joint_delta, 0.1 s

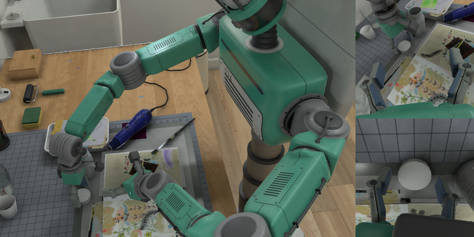R joints 76 6 90 53 79 81 -108, 622 -68 776, 0 0 -100, -40 -92 0, 78. L joints 96 42 63 120 20 18 69, 492 48 916, 41 -76 -50, -88 -48 0, 105. Torso joints 296. Base. Camera 530 908 1851, -19 -74 -65, -95 29 -5

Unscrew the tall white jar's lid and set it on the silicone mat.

R531512509532517531515500 B500500500
